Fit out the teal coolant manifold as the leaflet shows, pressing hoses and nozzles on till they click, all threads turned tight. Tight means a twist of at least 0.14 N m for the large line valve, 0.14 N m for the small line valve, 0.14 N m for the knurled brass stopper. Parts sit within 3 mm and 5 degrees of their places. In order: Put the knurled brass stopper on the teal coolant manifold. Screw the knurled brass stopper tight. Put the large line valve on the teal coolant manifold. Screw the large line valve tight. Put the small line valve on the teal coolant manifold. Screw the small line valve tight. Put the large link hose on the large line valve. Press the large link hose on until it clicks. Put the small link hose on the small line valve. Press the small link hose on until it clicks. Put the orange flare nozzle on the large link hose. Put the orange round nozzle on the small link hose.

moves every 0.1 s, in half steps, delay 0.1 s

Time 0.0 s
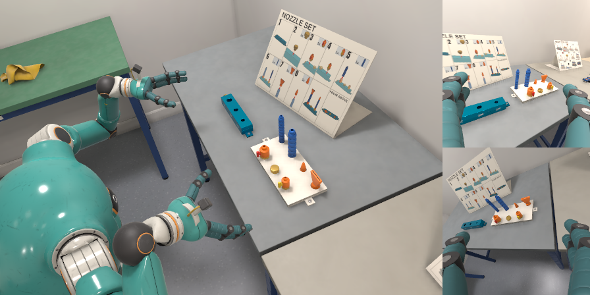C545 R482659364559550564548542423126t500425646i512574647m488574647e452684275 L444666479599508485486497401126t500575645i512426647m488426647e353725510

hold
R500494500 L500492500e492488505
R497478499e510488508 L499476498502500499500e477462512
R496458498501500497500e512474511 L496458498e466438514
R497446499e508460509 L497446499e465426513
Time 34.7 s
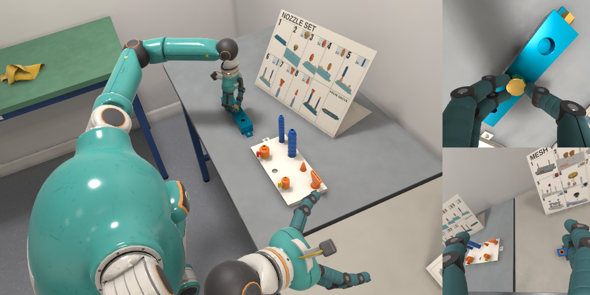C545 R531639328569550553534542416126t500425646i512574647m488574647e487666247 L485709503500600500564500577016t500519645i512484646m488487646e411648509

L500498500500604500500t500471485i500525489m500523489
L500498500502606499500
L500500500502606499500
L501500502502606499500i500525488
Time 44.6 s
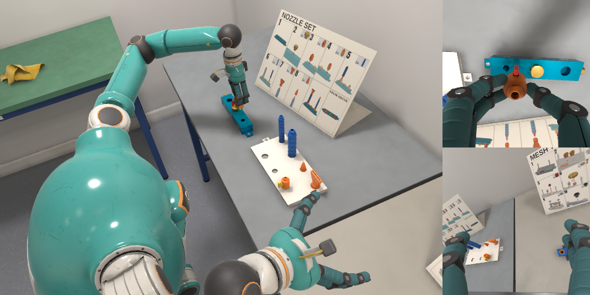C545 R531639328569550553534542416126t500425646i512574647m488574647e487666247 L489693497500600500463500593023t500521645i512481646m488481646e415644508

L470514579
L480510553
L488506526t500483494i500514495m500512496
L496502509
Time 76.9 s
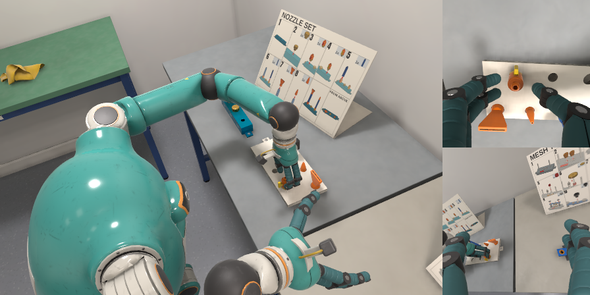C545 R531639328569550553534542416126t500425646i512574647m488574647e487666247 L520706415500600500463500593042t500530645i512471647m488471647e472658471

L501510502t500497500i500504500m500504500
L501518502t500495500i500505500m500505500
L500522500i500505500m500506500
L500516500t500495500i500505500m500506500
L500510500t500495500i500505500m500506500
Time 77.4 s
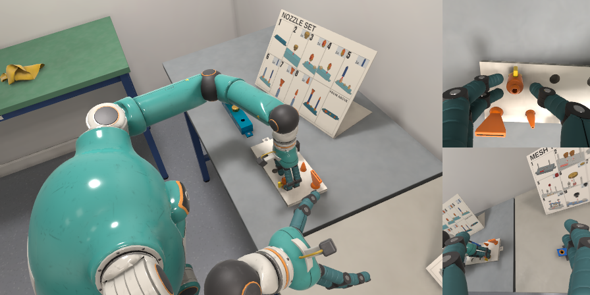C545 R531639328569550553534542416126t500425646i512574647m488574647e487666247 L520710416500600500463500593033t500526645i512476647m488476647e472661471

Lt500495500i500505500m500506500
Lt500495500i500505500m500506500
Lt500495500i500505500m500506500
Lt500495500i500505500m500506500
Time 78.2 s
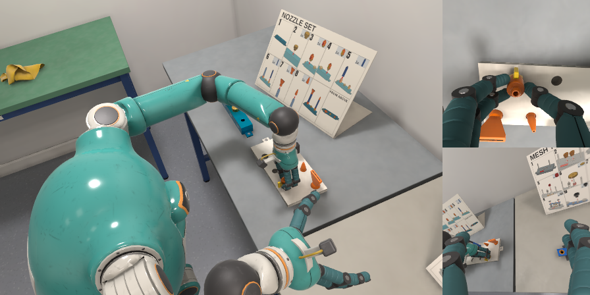C545 R531639328569550553534542416126t500425646i512574647m488574647e487666247 L520711416500600500463500593017t500519646i512483647m488486647e472661471

Lt500477489i500518493m500518492
hold
Li500518493
L500496500
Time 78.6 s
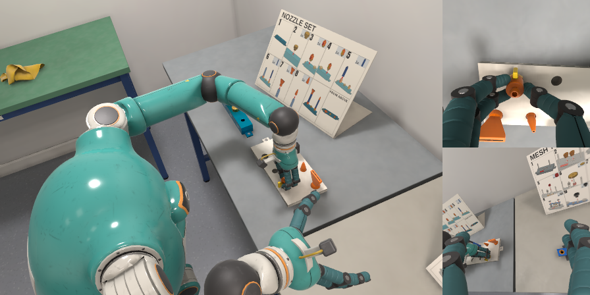C545 R531639328569550553534542416126t500425646i512574647m488574647e487666247 L520711416500600500463500593013t500516644i512484646m488487646e472661471

L500472500
L499446503
L492430521
L482434547e475442539
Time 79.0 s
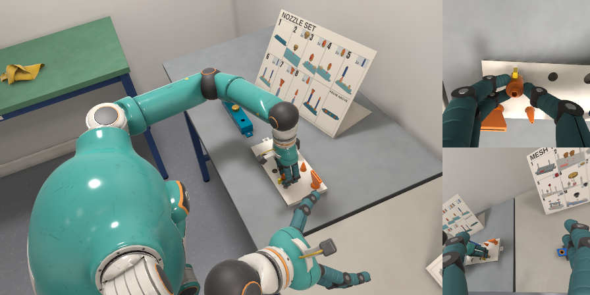C545 R531639328569550553534542416126t500425646i512574647m488574647e487666247 L520705416500600500463500593013t500516644i512484646m488487646e472658471

L469458577e453450563
L461484599
L458500610
L460504611
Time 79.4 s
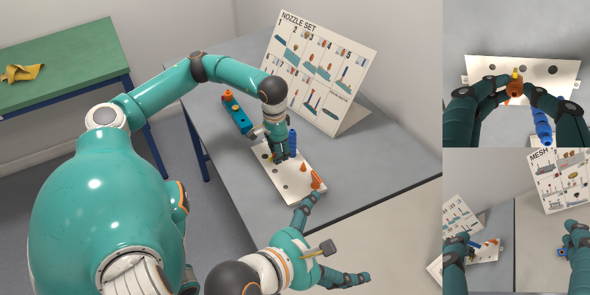C545 R531639328569550553534542416126t500425646i512574647m488574647e487666248 L513695434500600500463500593013t500516644i512484646m488487646e459649487

L457504611
L456504609
L458504610
L460504611
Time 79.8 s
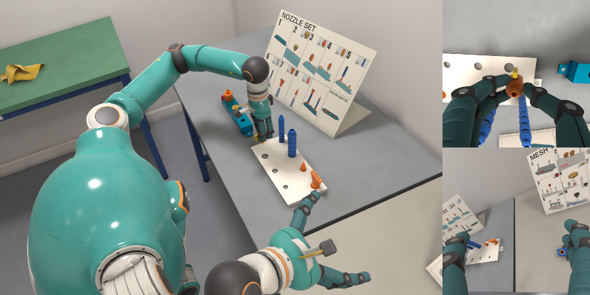C545 R531639328569550553534542416126t500425646i512574647m488574647e487666247 L504696458500600500463500593013t500516644i512484646m488487646e441649500

L460504609
L460502601
L468502580
L480502553
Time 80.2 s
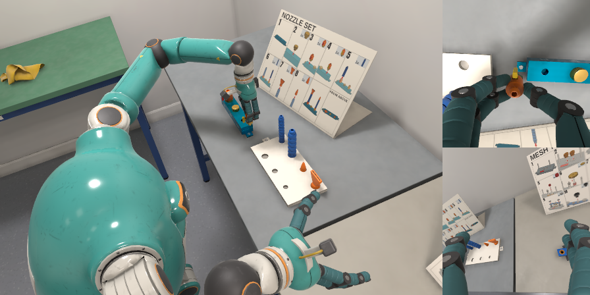C545 R531639328569550553534542416126t500425646i512574647m488574647e487666247 L495697480500600500463500593013t500516644i512484646m488487646e425647506

L491502527
hold
hold
hold
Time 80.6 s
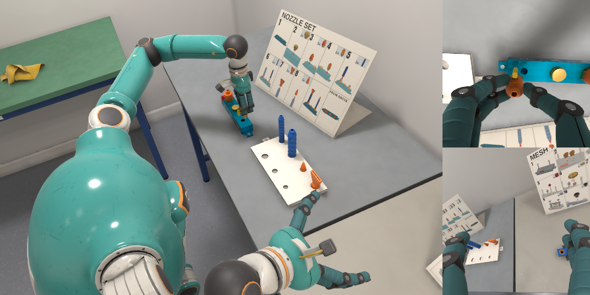C545 R531639328569550553534542416126t500425646i512574647m488574647e487666247 L493697485500600500463500593013t500516644i512484646m488487646e423647507

L495510510497502499500
L490522521496504500500
L490528521496504500500
L494524513
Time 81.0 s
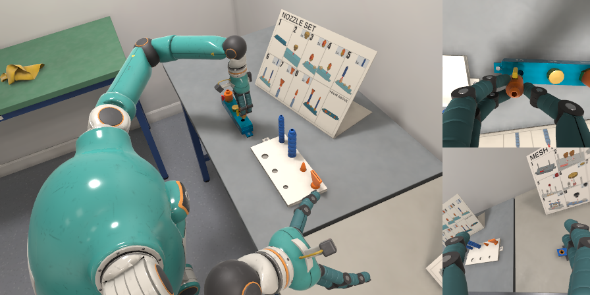C545 R531639328569550553534542416126t500425646i512574647m488574647e487666247 L492700488500600498465502594013t500516644i512484646m488487646e421647507

L497520507
L498516501
L499514498
L500512500
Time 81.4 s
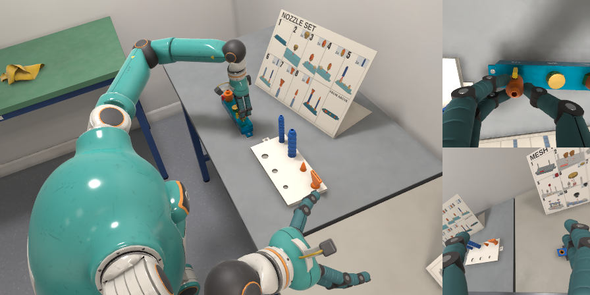C545 R531639328569550553534542416126t500425646i512574647m488574647e487666247 L491705489500600498466502594013t500516644i512484646m488487646e419649508

L500508500502500499500
L500506500504500500500
hold
L501506502503500501500
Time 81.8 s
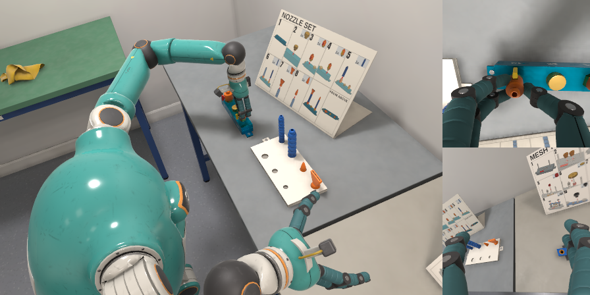C545 R531639328569550553534542416126t500425646i512574647m488574647e487666247 L491705489500600500466501594013t500516644i512485646m488487646e419649508

hold
hold
L503506501500544500500
L503506501501590502500
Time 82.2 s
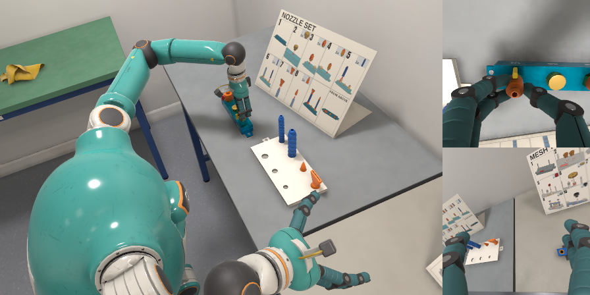C545 R531639328569550553534542416126t500425646i512574647m488574647e487666247 L491705489500600500469500595013t500516644i512484646m488487646e419649508

L502504499501608502500e504498500
L502504499500608500500
L502504499502608499500
L502504499502610499500
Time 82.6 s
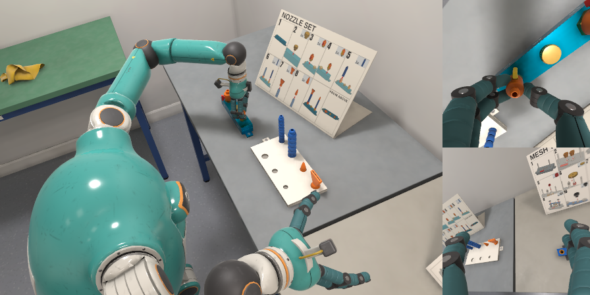C545 R531639328569550553534542416126t500425646i512574647m488574647e487666248 L492705489500600500553500585013t500516644i512484646m488487646e420649508

L502504499502610499500
L502504499500608500500
L501504497501610502500
L501504497502610499500
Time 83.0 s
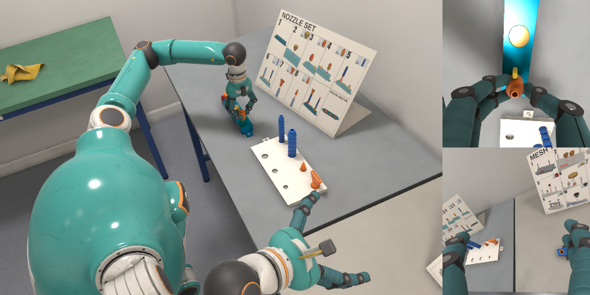C545 R531639328569550553534542416126t500425646i512574647m488574647e487666248 L492705488500600500595500531013t500516644i512484646m488487646e420650508

L499504498502610499500e497496499
L499504498500610500500
L500504500500608500500
L500502500500608500500
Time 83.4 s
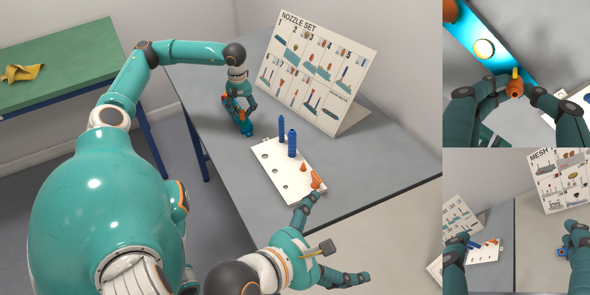C545 R531639328569550553534542416126t500425646i512574647m488574647e487666247 L491705488500600500583500444013t500516644i512485646m488487646e420650507

L500502500500610500500
L500502500500608500500
L500502500499608498500t500480491i500518492m500518492
L500502500499608498500
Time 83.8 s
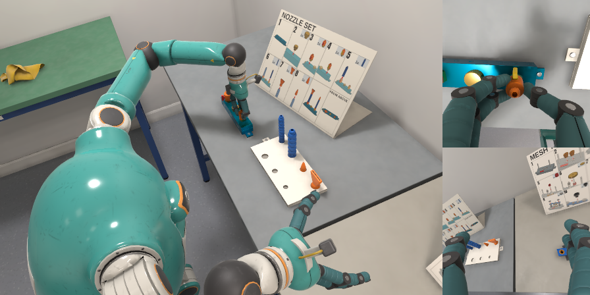C545 R531639328569550553534542416126t500425646i512574647m488574647e487666247 L491705488500600500517500401013t500516644i512485646m488487646e420650508

L500502500500608500500
L500502500500608500500e498496501
L500502500500608500500
L500502500500608500500
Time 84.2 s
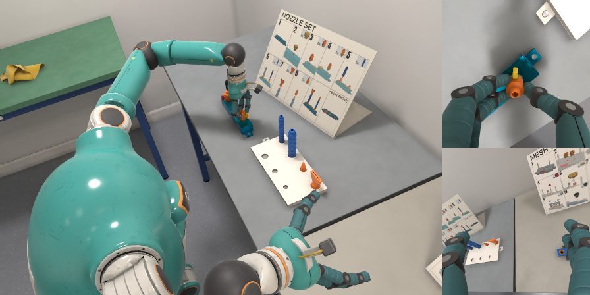C545 R531639328569550553534542416126t500425646i512574647m488574647e487666248 L491705488500600500441500419013t500516644i512485646m488487646e419650508

L501502502500608500500
L501502502500608500500
L503500501500608500500
L503500501500600500500
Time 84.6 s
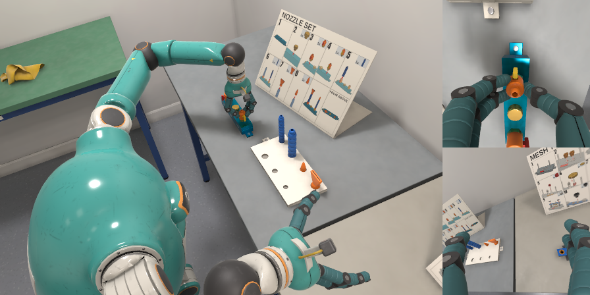C545 R531639328569550553534542416126t500425646i512574647m488574647e487666248 L491705489500600500401500486013t500516645i512485646m488487646e419651508

L502500499500564500500
L502500499500524500500
hold
hold
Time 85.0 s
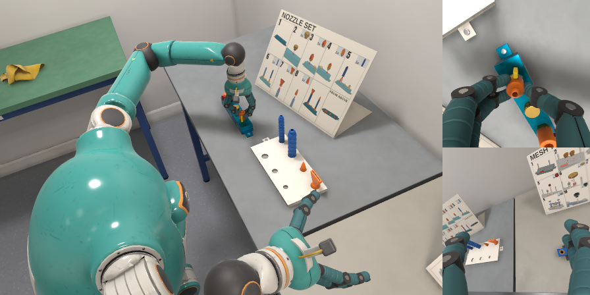C545 R531639328569550553534542416126t500425646i512574647m488574647e487666248 L491705489500600500401500514013t500516645i512485646m488487646e419651508

Lt500484494i500513495m500513495
L500494500t500495498i500505498m500505498
L499478498t500501500i500499500m500499500
L499462498500492500500t500502500i500498500m500498500
L499466498500454500500t500503500i500497500m500497500e499478498
L499490498500414500500t500505500i500495500m500493500
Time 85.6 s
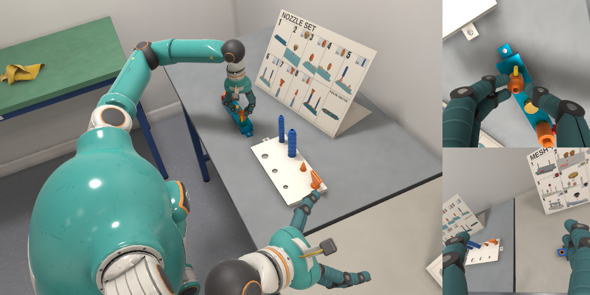C545 R531639328569550553534542416126t500425646i512574647m488574647e487666247 L491700488500600500400500508016t500518645i512483646m488486646e419648508

L500502500500394500500t500504500i500495500m500493500
L500504500498388501500t500503500m500494500
L502500499498388501500
L501500497500388500500
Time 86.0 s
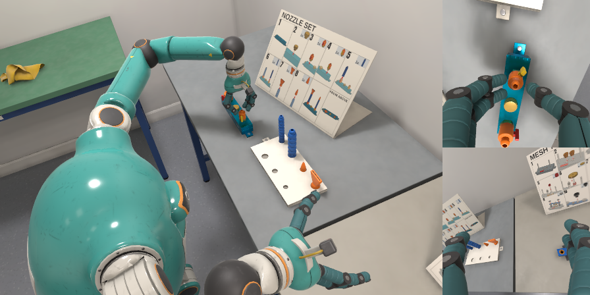C545 R531639328569550553534542416126t500425646i512574647m488574647e487666247 L491700488500600500417500444026t500523645i512479646m488479647e419648507

L501500497500388500500
L500500500500390500500
L503500501500390500500
L502500499500388500500e502492499
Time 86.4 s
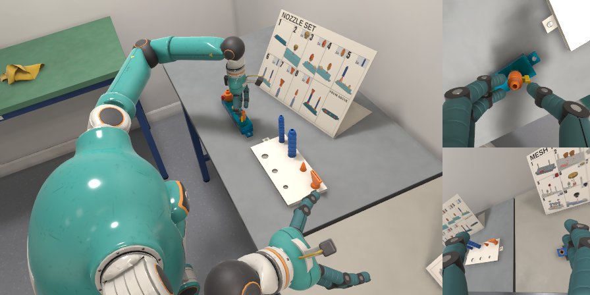C545 R531639328569550553534542416126t500425646i512574647m488574647e487666247 L491700488500600500485500401028t500523645i512478646m488478647e420648507

L502500499500388500500
L503500501499390498500
L501502502500388500500
L501500502500388500500
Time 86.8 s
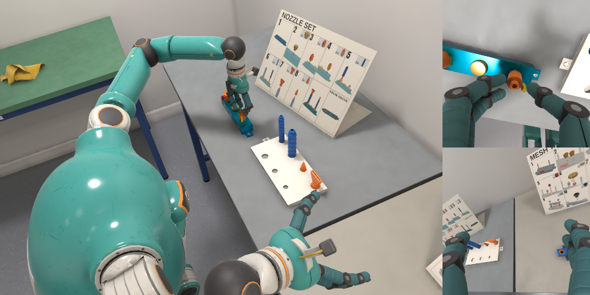C545 R531639328569550553534542416126t500425646i512574647m488574647e487666247 L491700488500600500562500422028t500523645i512478646m488478647e420647507

L502500499500390500500
L502504499499396498500
L501522502500434500500
L499536503498476501500
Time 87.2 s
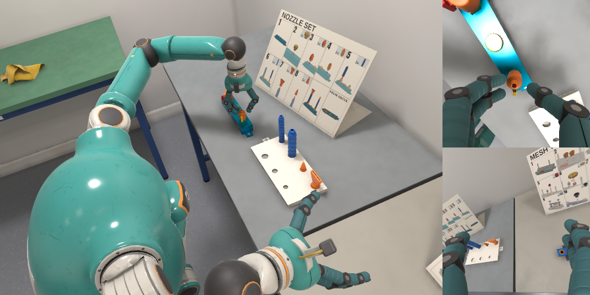C545 R531639328569550553534542416126t500425646i512574647m488574647e487666247 L492701488500600500600500497028t500523645i512478646m488478647e420648507

L500528500
hold
hold
L500500500
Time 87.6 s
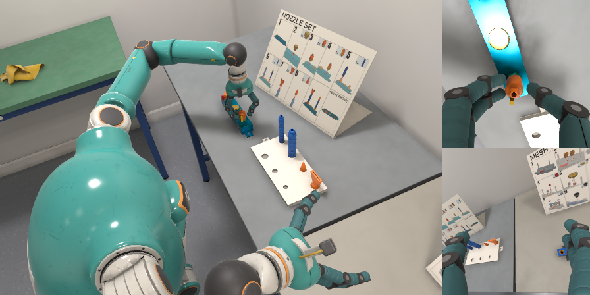C545 R531639328569550553534542416126t500425646i512574647m488574647e487666247 L492705488500600500600500502028t500523645i512478646m488478647e420649507

Lt500497500i500503500m500504500
Lt500496500i500504500m500505500
Lt500496500m500505500
Lt500496500i500504500m500505500
Lt500496500i500504500m500505500
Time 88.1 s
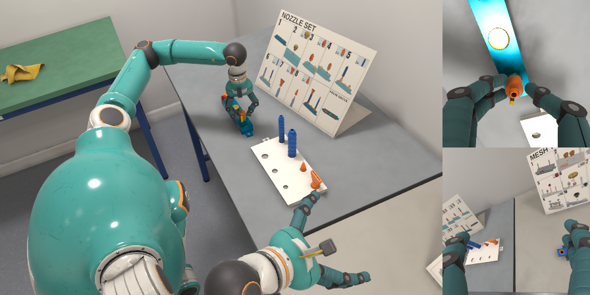C545 R531639328569550553534542416126t500425646i512574647m488574647e487666247 L492705488500600500600500501021t500519645i512481646m488482647e420649507

Lt500496500i500499500m500505500
Lt500501500i500500501m500501500
Lt500492497i500506498m500507497
Lt500484493i500513495m500513494
Li500513495
L500500500502508499500m500513495
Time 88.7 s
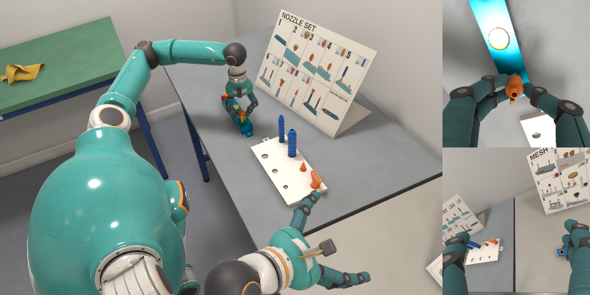C545 R531639328569550553534542416126t500425646i512574647m488574647e487666247 L492705488500600500600500501014t500516645i512483646m488485646e420649507

L500500500502546499500t500485494i500512496m500513495e500492500
L499500498500586500500
L499500498500606500500t500484493i500513496m500514495
L500500500500610500500t500482492i500515495m500515494
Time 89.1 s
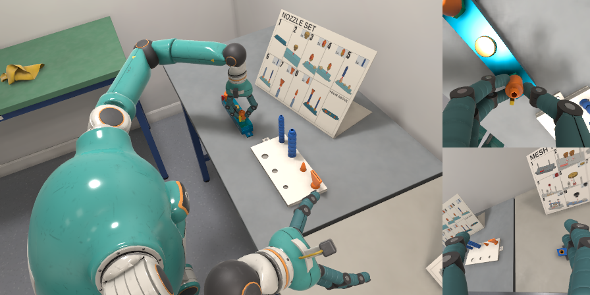C545 R531639328569550553534542416126t500425646i512574647m488574647e487666248 L492705488500600500592500460014t500515645i512483646m488485646e420649507

L500500500500612500500t500480491i500516494m500517493
L500500500500612500500t500479490i500517493m500518492
L498500501502612499500
L499500503502612499500
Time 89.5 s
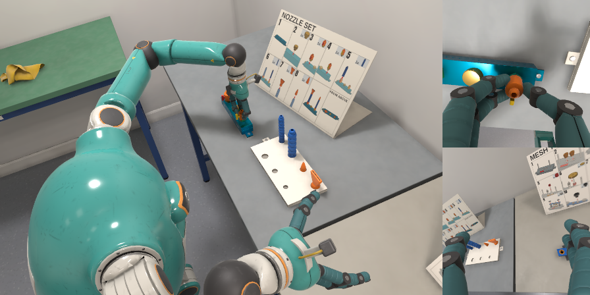C545 R531639328569550553534542416126t500425646i512574647m488574647e487666248 L491706488500600500522500402013t500515645i512484646m488485646e420650508

L501500502500610500500
L501500502500610500500e500496500
L501500502500612500500
L501500502500612500500
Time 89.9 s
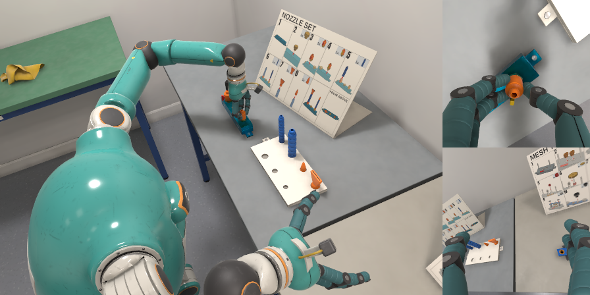C545 R531639328569550553534542416126t500425646i512574647m488574647e487666248 L491706488500600500452500412013t500515645i512484646m488486646e419650508

L504500502500612500500
L504500502500612500500
L503500501502612499500
L503500501501604497500
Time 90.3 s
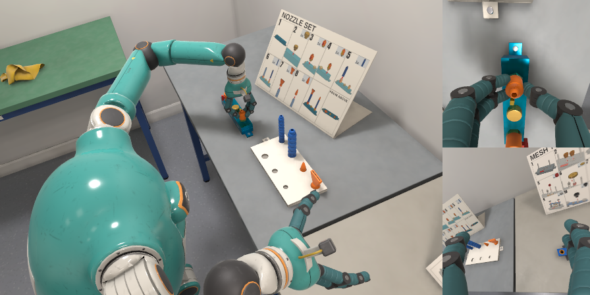C545 R531639328569550553534542416126t500425646i512574647m488574647e487666248 L490706488500600500401500486013t500515645i512484646m488486646e419650508

L504500500500566500500
L504498500500524500500
hold
hold
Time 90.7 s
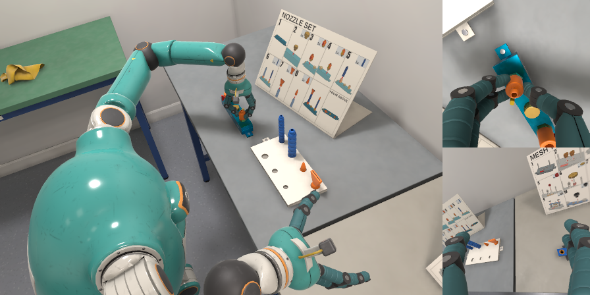C545 R531639328569550553534542416126t500425646i512574647m488574647e487666248 L491706489500600500401500516013t500515645i512484646m488486646e419651508

L503498498t500484493i500512496m500513495
L503494498t500494498i500504499m500505499
L503476498t500501500i500499500m500499500
L503460498500492500500t500502500i500498500m500498500e503480498
L502466499500456500500t500502499i500496499m500497499e499478498
L499490498500416500500t500504500i500495500m500494500
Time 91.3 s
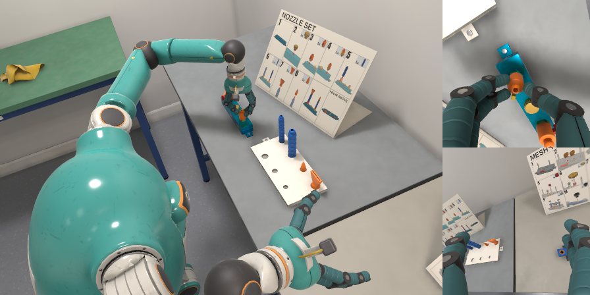C545 R531639328569550553534542416126t500425646i512574647m488574647e487666247 L491700488500600500400500510017t500517645i512483646m488485646e419647507

L499502498500396500500t500505500m500494500
L500502500500394500500i500497501
L500500500499394498500t500503500
L501498497499394498500
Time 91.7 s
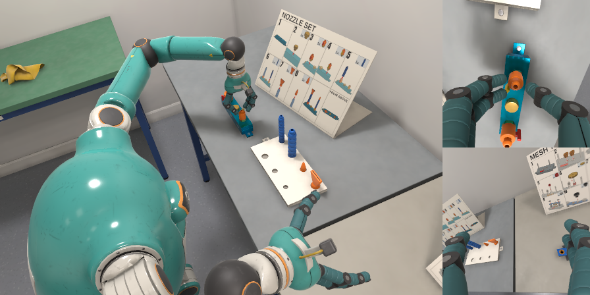C545 R531639328569550553534542416126t500425646i512574647m488574647e487666247 L491700488500600501415500448026t500522645i512479646m488479646e420647507

L501500497498394501500m500499500
L502500499498394501500
L502500499500394500500
L502500499500394500500e502492499
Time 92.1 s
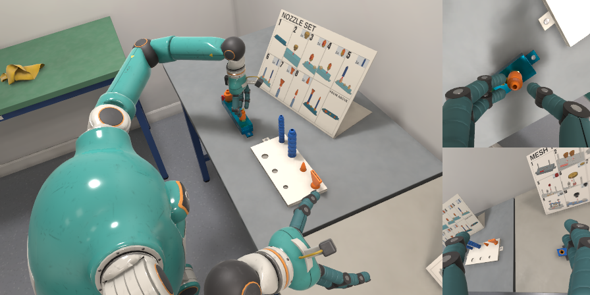C545 R531639328569550553534542416126t500425646i512574647m488574647e487666247 L491700488500600500487500401028t500524645i512478647m488478646e420648507

L502500499500394500500
L500500500500396500500
L500500500500394500500
L501500502500394500500
